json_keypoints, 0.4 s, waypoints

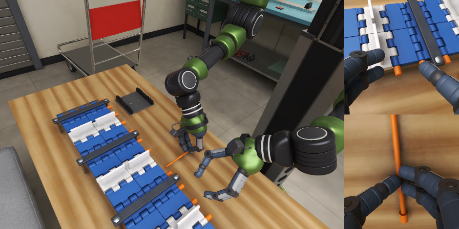R 473 41 19, 0 1 -100, 30 -96 -1, 0, tips 0 -9 145, 12 5 147, -12 6 147. L 535 221 125, 77 -3 -64, -4 -100 0, 40, tips 0 29 146, 12 -28 146, -12 -28 147. Base. Camera 742 414 581, -34 -65 -68, -91 40 7
{"right": {"points": [472.7, 40.7, 139.3, 470.2, 51.0, 19.3, 476.1, 31.9, 19.2], "thumb": [0.0, -9.1, 145.0], "index": [11.5, 5.4, 146.5], "middle": [-11.5, 6.0, 147.0]}, "left": {"points": [443.0, 224.6, 202.2, 533.9, 190.7, 125.4, 536.2, 250.9, 125.2], "thumb": [0.0, 29.5, 145.8], "index": [11.5, -27.8, 146.4], "middle": [-11.5, -27.9, 146.6]}, "base": [0.0, 0.0, 0.000]}

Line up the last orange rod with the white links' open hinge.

{"right": {"points": [410.9, 23.3, 138.8, 408.6, 33.7, 18.9, 414.1, 14.4, 18.8], "thumb": [0.0, -5.5, 143.6], "index": [11.5, 2.6, 145.2], "middle": [-11.5, 2.8, 145.8]}, "left": {"points": [442.4, 224.2, 202.6, 533.3, 190.5, 125.7, 535.6, 250.6, 125.6], "thumb": [0.0, 29.4, 145.9], "index": [11.5, -27.4, 146.2], "middle": [-11.5, -28.0, 146.6]}}
